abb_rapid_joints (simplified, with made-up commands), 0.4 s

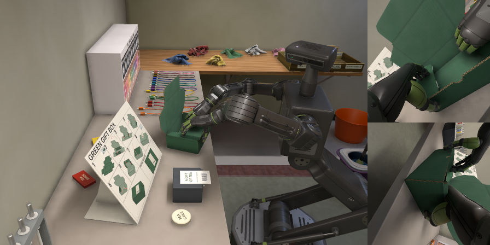R joints 65 47 -65 114 56 -53 -33, 532 -110 28, 68 -10 -73, 10 99 -4, 16, tips 15 37 122, 20 69 124, 4 66 124, -12 65 121, -28 70 109. L joints 123 29 -124 125 46 -68 102, 486 87 70, 29 8 -95, -95 13 -28, 79, tips 15 1 124, 21 -91 125, 5 -95 125, -11 -89 120, -27 -89 109. Torso joints 240. Base. Camera 294 1264 804, 17 -86 -49, -98 -21 2
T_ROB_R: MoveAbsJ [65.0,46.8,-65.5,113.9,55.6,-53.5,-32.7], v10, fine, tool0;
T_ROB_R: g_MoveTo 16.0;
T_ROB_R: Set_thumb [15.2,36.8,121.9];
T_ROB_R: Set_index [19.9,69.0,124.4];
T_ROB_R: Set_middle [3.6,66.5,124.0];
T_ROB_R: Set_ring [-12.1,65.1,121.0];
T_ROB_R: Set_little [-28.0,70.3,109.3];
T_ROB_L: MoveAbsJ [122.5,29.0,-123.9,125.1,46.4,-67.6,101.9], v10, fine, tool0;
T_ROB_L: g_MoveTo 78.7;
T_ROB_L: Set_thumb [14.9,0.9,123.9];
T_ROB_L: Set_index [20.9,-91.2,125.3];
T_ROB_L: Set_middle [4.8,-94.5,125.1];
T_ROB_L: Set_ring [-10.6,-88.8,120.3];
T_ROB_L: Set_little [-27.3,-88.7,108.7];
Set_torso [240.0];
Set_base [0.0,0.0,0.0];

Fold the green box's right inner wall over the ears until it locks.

T_ROB_R: MoveAbsJ [66.5,43.9,-70.4,114.0,48.3,-58.4,-32.5], v50, fine, tool0;
T_ROB_R: g_MoveTo 0.0;
T_ROB_R: Set_thumb [18.2,61.8,110.9];
T_ROB_R: Set_index [20.1,55.9,120.8];
T_ROB_R: Set_middle [4.7,60.3,122.3];
T_ROB_R: Set_ring [-12.6,62.2,120.0];
T_ROB_R: Set_little [-28.0,67.3,109.3];
T_ROB_L: MoveAbsJ [122.0,29.5,-124.2,123.9,48.4,-66.2,100.9], v20, fine, tool0;
T_ROB_L: g_MoveTo 75.8;
T_ROB_L: Set_thumb [15.0,-0.7,124.1];
T_ROB_L: Set_index [20.8,-90.6,125.2];
T_ROB_L: Set_middle [4.2,-91.9,125.1];
T_ROB_L: Set_ring [-12.5,-87.4,122.0];
T_ROB_L: Set_little [-27.4,-89.3,108.7];
Set_torso [237.1];
Set_base [-0.2,0.0,0.0];
